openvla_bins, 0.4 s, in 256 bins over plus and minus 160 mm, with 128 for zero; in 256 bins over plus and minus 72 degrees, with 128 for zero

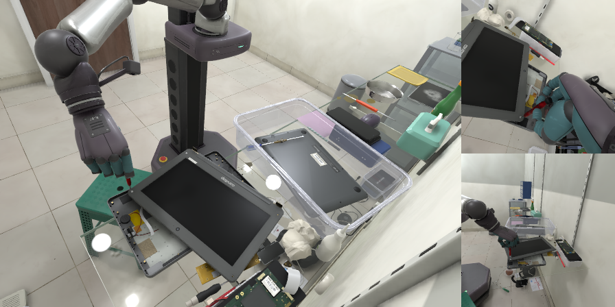R -216 38 515, -3 71 71, 56 60 -58, 0, tips 17 35 107, 19 55 108, 7 45 63, -11 44 56, -22 42 51. Camera 503, 12 -71 -70

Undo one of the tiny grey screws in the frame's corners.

128 126 128 123 155 155 0 128 128 128 128 128 128 128 128 128 128 128 128 128 128 128
